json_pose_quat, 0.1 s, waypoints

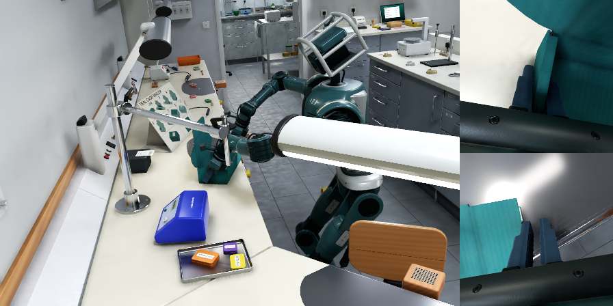R 490 -262 909, 45 -8 -89, -18 -98 -1, 10. L 576 76 897, 54 -9 -84, -18 -98 -1, 10. Base. Camera 299 1735 1715, 9 -92 -39, -99 -7 -8
{"right": {"position": [0.490, -0.262, 0.909], "rotation": [0.019, 0.967, -0.090, 0.236], "gripper": 0.010}, "left": {"position": [0.576, 0.076, 0.897], "rotation": [0.023, 0.955, -0.089, 0.283], "gripper": 0.010}, "base": [0.000, 0.000, 0.000]}

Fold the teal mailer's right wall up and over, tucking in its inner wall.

{"right": {"position": [0.487, -0.261, 0.897], "rotation": [0.016, 0.968, -0.082, 0.236], "gripper": 0.002}, "left": {"position": [0.576, 0.076, 0.890], "rotation": [0.016, 0.954, -0.087, 0.287]}}
